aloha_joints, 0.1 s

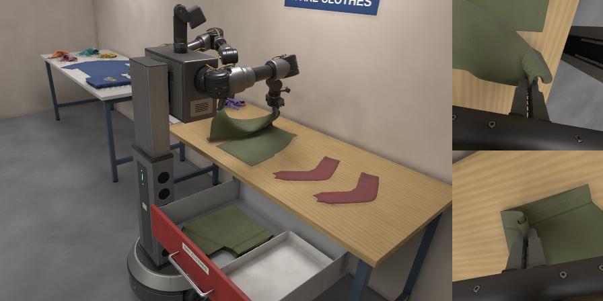R joints 97 8 -112 78 -57 -4 -16, 653 -57 292, 32 13 -94, -3 -99 -15, 5. L joints 104 6 -101 123 -67 22 116, 317 43 348, -29 1 -96, -96 4 29, 4. Torso joints 773. Base. Camera -767 -1363 968, 57 70 -44, 79 -61 4
[1.817, 0.109, -1.758, 2.150, -1.173, 0.384, 2.026, 0.04, 1.700, 0.142, -1.963, 1.356, -0.996, -0.067, -0.272, 0.05, 0.773, 0.000, 0.000, 0.000]

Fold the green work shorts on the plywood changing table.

[1.813, 0.153, -1.756, 2.191, -1.171, 0.377, 2.068, 0.00, 1.694, 0.079, -1.961, 1.298, -0.993, -0.049, -0.295, 0.00, 0.773, 0.000, 0.000, -0.033]
